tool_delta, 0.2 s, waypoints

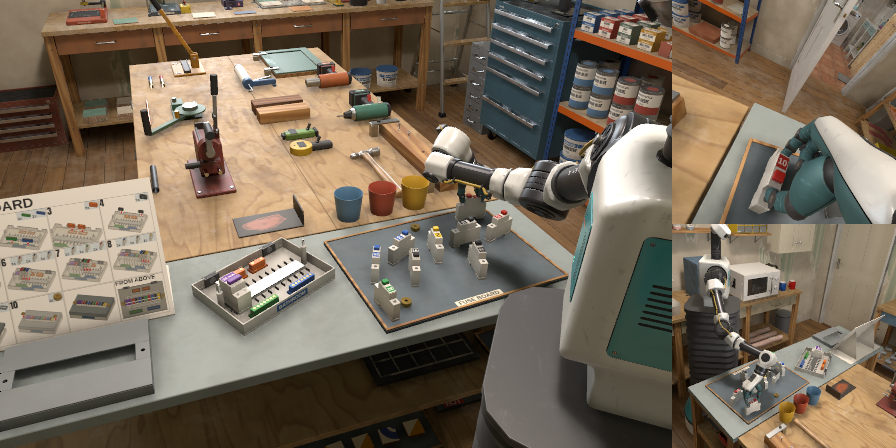R 362 739 1304, -4 98 21, 98 0 21, 25, tips 15 19 124, 15 73 125, 7 44 72, -10 40 64, -21 39 58. Base. Camera 812, 0 53 85, 100 1 0

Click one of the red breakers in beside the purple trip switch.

R502500495500500500485t501518496i502482496m500500497r500500497l501500498 B500500500
